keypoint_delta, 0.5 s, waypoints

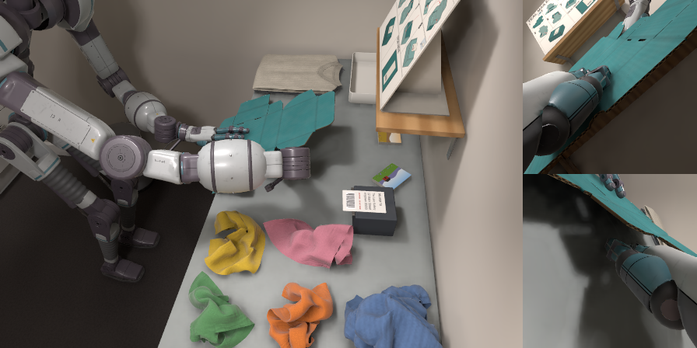R 61 940 912, 35 91 21, -32 -9 94, 35, tips 72 128 92, 38 178 119, 6 189 126. L -195 1004 1120, 69 72 0, -70 67 22, 34, tips 67 -130 91, 37 -179 118, 7 -190 125. Base. Camera 1728, -5 71 70, 100 7 0

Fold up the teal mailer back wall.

R501500500498499505501500496i500500500m500500500 L503504499498499502493507503t500501502i503507508m500502503 B500500500
